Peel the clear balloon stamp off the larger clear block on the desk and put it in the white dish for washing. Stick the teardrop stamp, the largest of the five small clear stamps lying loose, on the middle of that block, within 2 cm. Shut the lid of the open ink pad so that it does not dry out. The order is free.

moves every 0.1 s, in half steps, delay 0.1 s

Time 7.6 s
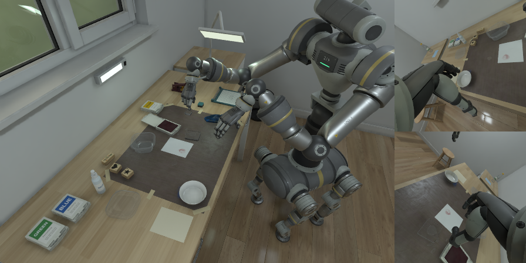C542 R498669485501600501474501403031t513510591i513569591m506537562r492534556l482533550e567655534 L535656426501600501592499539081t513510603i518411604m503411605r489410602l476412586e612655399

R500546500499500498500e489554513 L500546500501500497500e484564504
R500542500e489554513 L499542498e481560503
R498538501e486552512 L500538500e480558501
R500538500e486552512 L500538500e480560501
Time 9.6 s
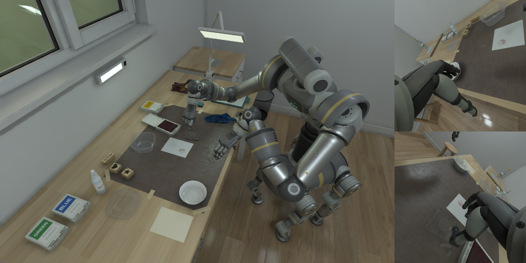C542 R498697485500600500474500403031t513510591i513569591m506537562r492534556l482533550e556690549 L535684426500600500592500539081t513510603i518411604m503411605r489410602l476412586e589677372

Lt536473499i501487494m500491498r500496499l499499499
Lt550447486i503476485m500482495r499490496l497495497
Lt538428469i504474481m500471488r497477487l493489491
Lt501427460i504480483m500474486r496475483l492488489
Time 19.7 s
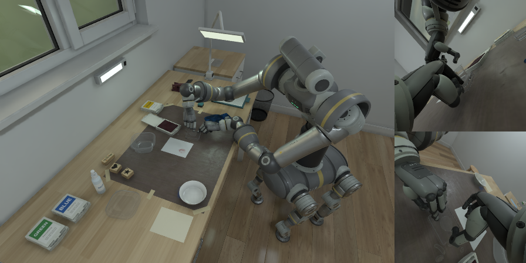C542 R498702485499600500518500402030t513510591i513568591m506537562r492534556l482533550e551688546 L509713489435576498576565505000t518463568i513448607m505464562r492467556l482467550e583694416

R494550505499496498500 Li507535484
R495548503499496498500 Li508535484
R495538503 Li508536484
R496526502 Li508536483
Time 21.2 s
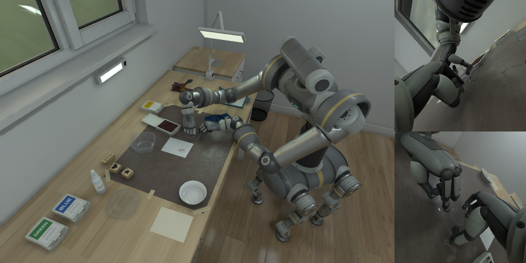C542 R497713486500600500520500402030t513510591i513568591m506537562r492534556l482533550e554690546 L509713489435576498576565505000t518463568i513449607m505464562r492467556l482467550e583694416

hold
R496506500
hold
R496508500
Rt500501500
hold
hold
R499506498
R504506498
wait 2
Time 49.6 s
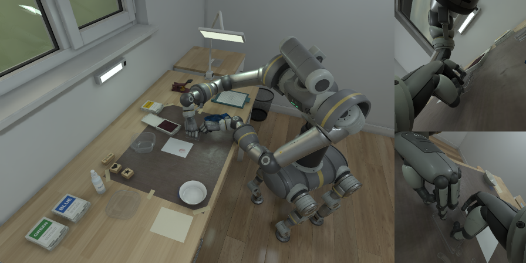C542 R499713482499600504525504403019t515519591i513564592m506538553r492534548l482534543e547674555 L509713490435576498576565505000t518463568i513450607m505464562r492467556l481468550e584694416

R496502502507500501500r499501499l500501500
R496500502508500503500
hold
Rt501519490r500501499
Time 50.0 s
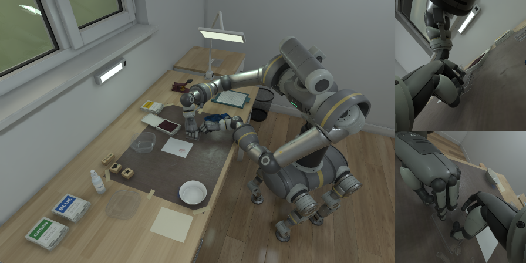C542 R499713482497600508525509403019t515519592i513563591m506538553r491535547l482535543e546674555 L509713490435576499576565505000t518463568i513450607m505464562r492467556l481468550e583694416

Rt500519490
hold
Rr500501500
R496504500500500500500
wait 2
Rt500519489 Li507536481
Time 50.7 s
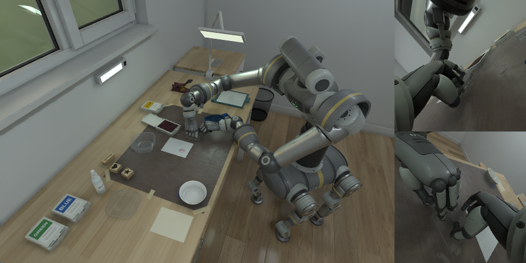C542 R499713482497600508524508403019t515519592i513563591m506538553r492536547l482535543e546674555 L509712489435576498576565505000t518463568i513450607m505464562r492467556l481468550e583693416

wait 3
R496500500504498500500
hold
hold
R496500502503500501500i504481492
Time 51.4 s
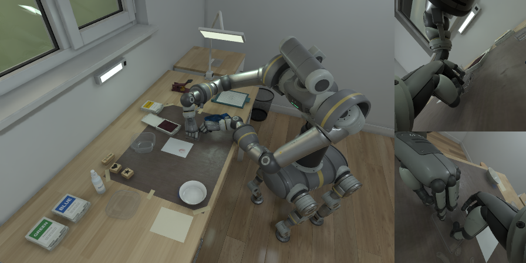C542 R499713482497600509524509403019t515519592i513563591m506538553r492536547l482535543e546674554 L509712489435576498576565505000t518463568i513450607m505464562r492467556l481468550e583694416

Li507536482
hold
R496504500500500500500
hold
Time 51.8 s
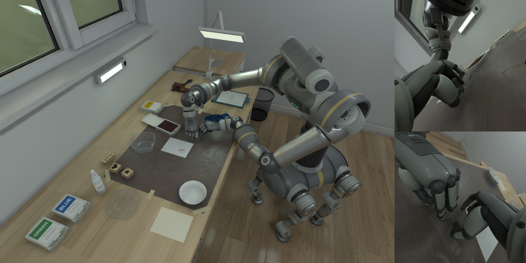C542 R499713482497600509523510403019t515519592i515563592m506538553r492536547l482535543e546674555 L509712490435576498576565505000t518463568i513450607m505464562r492467556l481468550e583693416

Li508535482
hold
hold
Li508535482
hold
hold
Rt500519489
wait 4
Ri502481493
hold
hold
hold
Rt500519489
hold
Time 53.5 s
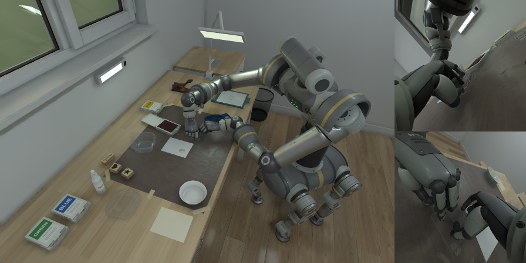C542 R499713482497600509523510403018t515520592i514563592m506538553r492536547l482535543e546674555 L509712490435576498576565505000t518463568i513450607m505464562r492467556l481468550e583693416

hold
hold
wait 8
Rt500518489
hold
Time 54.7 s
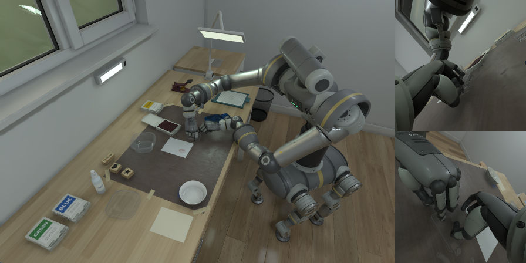C542 R499713482497600509523509403018t515520592i514563592m506538553r492536547l482535543e546674555 L509712490435576498576565505000t518463568i513450607m505464562r492467556l481468550e583693416

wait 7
R496500500504500500500
R496498500507500501500
R496498500507498501500t500518489
R497500504506498499500t502510497i503483491
R497504499t502506502i501492498
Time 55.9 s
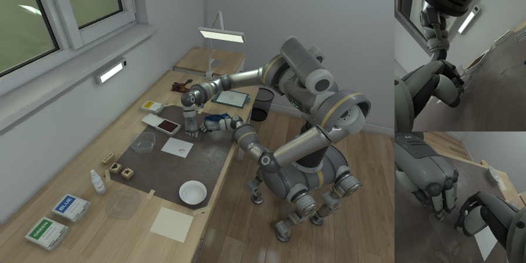C542 R499712482496599513523513404000t514536582i517547586m506538553r492536547l482535543e545673554 L509712490435576499576565504000t518463568i513451607m505464562r492467556l481468550e583693416

R496506497502500499500t500486508i499505506m500499508r500498507l501498506
Rt500489506i499502505m500499509r500497509l501497507
Rt500494504i499499503r500498507
Rt500500501i500497501
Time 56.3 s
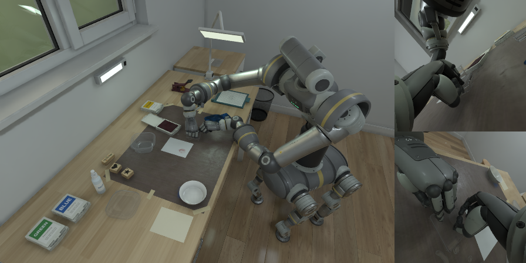C542 R500712482496599514523514404003t515527590i516548591m506536560r492534554l482533549e545673554 L509712490435576499576565504000t518463568i513451607m505464562r492467556l481468550e583693416

Rt500503500i500496500l500500501
Rt500505500i501496500
Ri500497500
Rt500504500 L496556488496490488500
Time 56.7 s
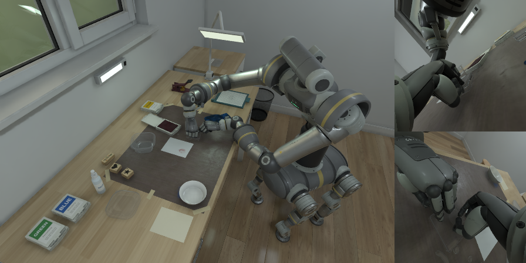C542 R500712482496599514524514404000t515531590i516543592m506537562r492534555l482533550e545673554 L509712490435576499576565504000t518463568i513451607m505464562r492467556l481468550e583693416

Rt500504500 L497554490496480488500
Rt500504500 L495554491498474488500
Rt500501499i500498499 L495554491499472489500
Rt500502498i501496498m500500499r500500498l500501499 L495554491499474489500
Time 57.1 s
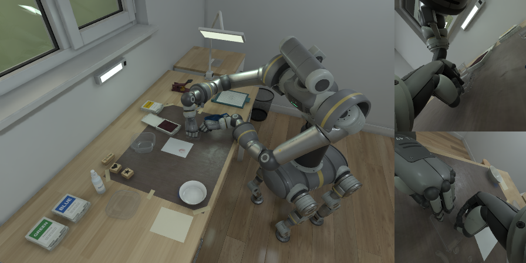C542 R500712482496599514524514404000t515534591i516543592m506537562r492534555l482533550e545673554 L509712490436576490575565515000t518463568i513451607m505464562r492467556l481468550e584694425

Rm500500497l500500498 L495554491498480488500
Rr500500497 L496554488498488488500
Rm500500497l500500498
Rr500501498 Li507535482
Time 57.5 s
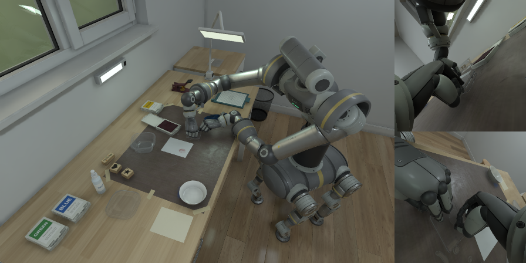C542 R500712482496599514524514404000t514533590i516542592m506537559r492534553l482533548e545673554 L509712491437576484573565523000t518463568i513450607m505464562r492467556l481468550e585694430

Rl500501498
hold
R496506500499492498500t500497501i499504500m500500501l501500500
R496506500496482497500t498487502i498516501m500500503r500500502l501499502
R496504500494476497500t498479501i497524500m499500504r500499504l500499503
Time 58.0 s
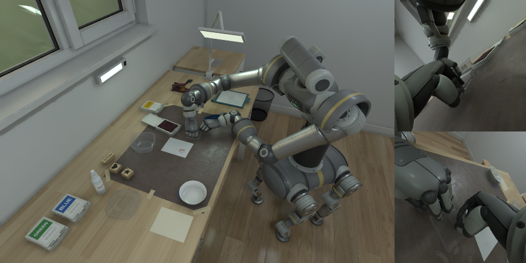C542 R500712482496599513528514405000t514532591i516544592m506537558r492535551l482533547e545673553 L509712491437576484573565523000t518463568i513451607m505464562r492467556l481468550e585694430

R496504500493472495500t497481500i497521499l500500503 Li507535482
R496506500495470494500t499488499r500500502
R496506500495468494500m500500501r500500501
R496506500494468497500i500502500
